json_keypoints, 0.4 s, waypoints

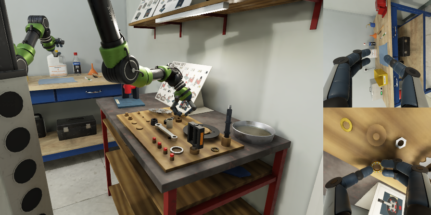R 523 -418 872, 2 -5 -100, 10 99 -5, 16, tips 0 -17 128, 12 16 130, -12 17 131. L 611 413 1196, 90 33 -30, -29 -10 -95, 30, tips 0 24 145, 12 -23 146, -12 -23 146. Base. Camera -441 -605 1223, 91 29 -30, 30 -95 1
{"right": {"points": [520.5, -411.7, 992.2, 521.7, -436.0, 873.3, 525.2, -399.7, 871.5], "thumb": [0.0, -16.8, 128.2], "index": [11.5, 16.4, 130.4], "middle": [-11.5, 17.2, 130.8]}, "left": {"points": [503.4, 373.6, 1233.0, 603.7, 410.2, 1172.8, 618.0, 415.2, 1220.2], "thumb": [0.0, 24.0, 145.5], "index": [11.5, -22.9, 146.1], "middle": [-11.5, -22.9, 146.1]}, "base": [0.0, 0.0, 0.000]}

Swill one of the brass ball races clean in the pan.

{"right": {"points": [520.5, -411.6, 980.9, 522.6, -429.6, 861.8, 524.7, -407.8, 860.6], "thumb": [0.0, -11.3, 125.7], "index": [11.5, 12.7, 128.5], "middle": [-11.5, 11.9, 127.9]}, "left": {"points": [503.5, 373.7, 1232.9, 603.7, 410.3, 1172.5, 618.1, 415.3, 1220.3], "thumb": [0.0, 23.6, 145.4], "index": [11.5, -23.2, 146.2], "middle": [-11.5, -23.2, 146.2]}}
